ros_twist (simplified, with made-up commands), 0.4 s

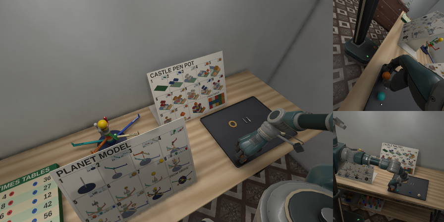R 253 -470 28, -1 1 -100, -2 100 1, 22, tips 15 29 124, 24 66 125, 6 66 125, -10 40 65, -21 39 58. Base. Head -24 50. Camera 122 -38 704, 59 -26 -77, -41 -91 0

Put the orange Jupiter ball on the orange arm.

twist: {linear: {x: 0.003, y: 0.027, z: 0.147}, angular: {x: 0.00, y: 0.00, z: 0.06}}
gripper: {position: 0.006}
thumb: {thumb_x: 0.000, thumb_y: 0.000, thumb_z: 0.000}
index: {index_x: 0.000, index_y: -0.004, index_z: -0.003}
middle: {middle_x: 0.000, middle_y: -0.006, middle_z: -0.001}
ring: {ring_x: 0.000, ring_y: 0.000, ring_z: -0.007}
little: {little_x: 0.001, little_y: 0.000, little_z: -0.005}
cmd_vel: {linear: {x: 0.000, y: 0.000}, angular: {z: 0.000}}
head: {pan: 0.00, tilt: 0.00}
